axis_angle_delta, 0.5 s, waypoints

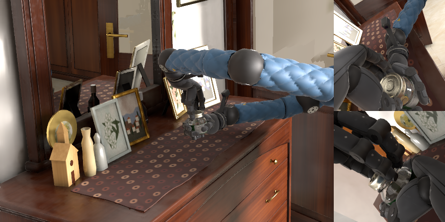R 520 303 112, -50 87 4, 86 50 -7, 16, tips 18 32 120, 26 75 124, 6 54 119, -13 41 58. L 547 274 154, -8 -1 -100, -17 98 1, 40, tips 17 -20 123, 26 -78 125, 6 -76 124, -14 -43 56. Camera -296 1724 688, 52 -80 -30, -84 -53 -5

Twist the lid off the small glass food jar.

right position: 0.0 0.0 0.0; rotation: -0.13 0.43 0.89 0.2; gripper: 0.1; thumb: 0.5 3.9 -2.0; index: 0.0 -1.0 -0.1; middle: 0.0 -1.2 -0.5; ring: 0.0 0.1 -0.1
left position: -0.2 -0.1 0.0; rotation: 0.04 0.00 1.00 14.3; gripper: 2.5; thumb: 0.7 -5.2 -2.7; index: -0.3 3.2 -1.0; middle: 0.0 2.9 -1.2; ring: 0.0 0.0 0.0
